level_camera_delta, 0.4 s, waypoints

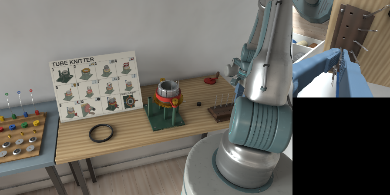R 430 643 823, 0 100 -1, -25 1 97, 4. Base. Camera 727, -2 60 80, 100 3 0

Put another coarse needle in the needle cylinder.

R485382502501491500496 B500500500
